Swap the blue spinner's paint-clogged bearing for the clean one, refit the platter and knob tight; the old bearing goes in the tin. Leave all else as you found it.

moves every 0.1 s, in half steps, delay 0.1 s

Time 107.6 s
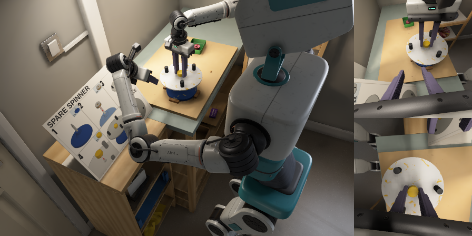C548 R500700500500600500437500578033e572633520 L467687477529577557589500455054e469676379

R502500500498610500500
R504500498500610500500e502486498
R504500498500610500500
R504500498498608498500
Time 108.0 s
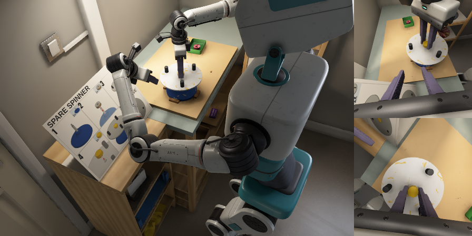C548 R500700500499600500504500600033e572631520 L467687477529577557589500455054e469675379

R504500498498608498500
R502500498498608500500
R502502498498604500500e502488498
R502502496498594500500
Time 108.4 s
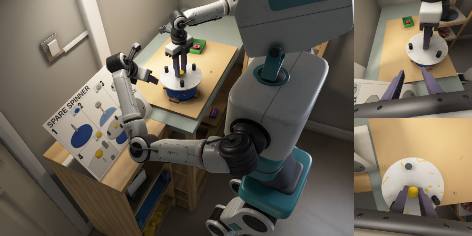C548 R500700500500600501576500565033e572630519 L467687477529577557589500455054e470675379

R502504496498582500500
R502504496498568500500
R502506496498554500500
R502506496498544500500
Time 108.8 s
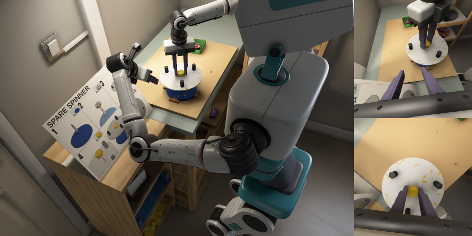C548 R500700500500600500600500504033e572628519 L467687477529577557589500455054e470675379

R502506496500536500500
R502506496500530500500
R502506498498526500500
R502506500498522498500
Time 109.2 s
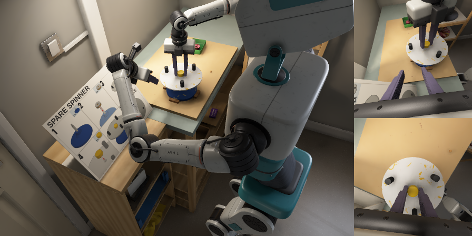C548 R500700500499600501598501483033e573627519 L467687477529577557589500455054e470675379

R502506500498514498500
hold
hold
R502506500500504500523
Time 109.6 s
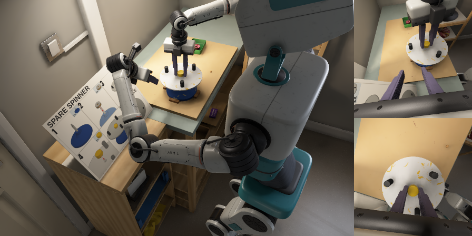C548 R500700500500600500597500474033e572627519 L467687477529577557589500455054e470675379

hold
hold
hold
hold
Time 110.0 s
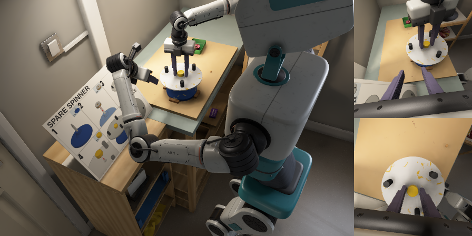C548 R500701500500600500596500473053e573627519 L467687477529577557589500455054e470675379

hold
R500492500
R500482500
R500470502
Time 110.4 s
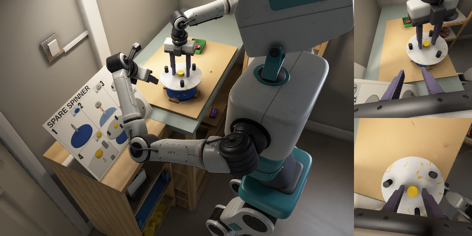C548 R500700500500600500596500472056e573627519 L467687477529577557589500455054e470675379

R500464500
R502452498502498502503e508472494
R510438495506494508500
R519438491509490515509
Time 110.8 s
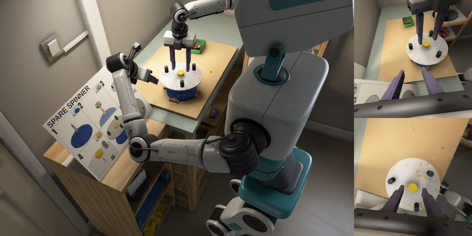C548 R500691500498600501596502473056e574623518 L467687477529577557589500455054e470675379

R525454489513486519500
R529468490515484523507
R529474488515484523500
R529474486515484523506
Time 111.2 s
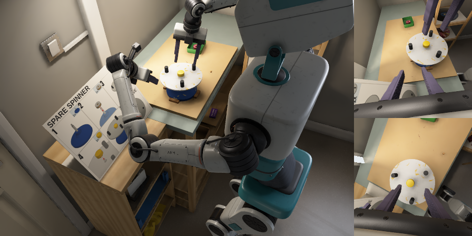C548 R506681497482598510597520485072e585618520 L467687477529577557589500455054e470675379

R527476484515484523500
R525480487513486521503
R519484491509490515500
R510490495506494508500
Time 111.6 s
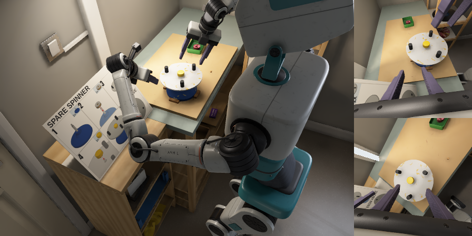C548 R512676494464592517593537498081e598618523 L467687477529577557589500455054e470675379

R504496496
hold
hold
hold
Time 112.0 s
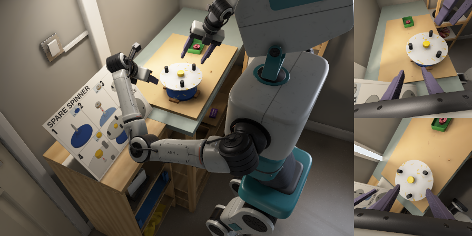C548 R513675494462591518592539501081e601619523 L467687477529577557589500455054e470675379

hold
hold
hold
hold
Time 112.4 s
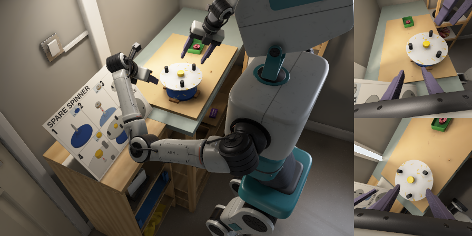C548 R513675494462591518592539501081e601619523 L467687477529577557589500455054e470675379

hold
hold
hold
hold
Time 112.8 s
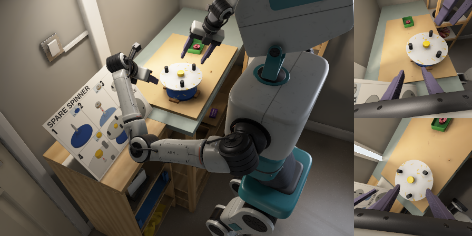C548 R513675494462591518592539501081e601619523 L467687477529577557589500455054e470675379

done
